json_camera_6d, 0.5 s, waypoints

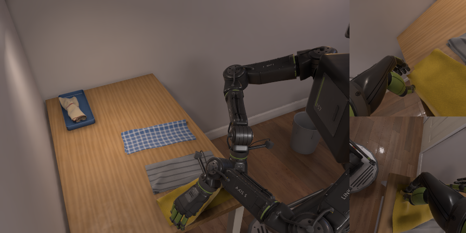R 228 254 1079, -5 51 86, 1 86 -51, 0, tips 14 40 125, 19 53 126, 4 52 126, -13 47 121, -28 49 110. L 38 331 959, 3 79 61, 91 -27 31, 44, tips 15 -17 124, 21 -76 125, 4 -76 125, -13 -77 122, -28 -79 110. Base. Camera 1672, -4 -80 -60
{"right": {"position": [0.228, 0.254, 1.079], "rotation": [0.999, 0.023, 0.049, 0.005, 0.860, -0.510], "gripper": 0.000, "thumb": [0.014, 0.040, 0.125], "index": [0.019, 0.053, 0.126], "middle": [0.004, 0.052, 0.126], "ring": [-0.013, 0.047, 0.121], "little": [-0.028, 0.049, 0.110]}, "left": {"position": [0.038, 0.331, 0.959], "rotation": [-0.410, -0.545, 0.732, 0.912, -0.271, 0.309], "gripper": 0.044, "thumb": [0.015, -0.017, 0.124], "index": [0.021, -0.076, 0.125], "middle": [0.004, -0.076, 0.125], "ring": [-0.013, -0.077, 0.122], "little": [-0.028, -0.079, 0.110]}, "base": [0.000, 0.000, 0.000]}

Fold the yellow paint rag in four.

{"right": {"position": [0.228, 0.253, 1.078], "rotation": [0.998, 0.023, 0.050, 0.006, 0.860, -0.510], "gripper": 0.000, "thumb": [0.017, 0.060, 0.117], "index": [0.020, 0.039, 0.121], "middle": [0.005, 0.046, 0.123], "ring": [-0.013, 0.047, 0.121], "little": [-0.028, 0.050, 0.110]}, "left": {"position": [0.040, 0.345, 0.969], "rotation": [-0.486, -0.520, 0.703, 0.874, -0.319, 0.368], "gripper": 0.044, "thumb": [0.015, -0.017, 0.124], "index": [0.021, -0.076, 0.125], "middle": [0.004, -0.076, 0.125], "ring": [-0.013, -0.076, 0.122], "little": [-0.028, -0.079, 0.110]}, "base": [0.000, 0.000, 0.000]}
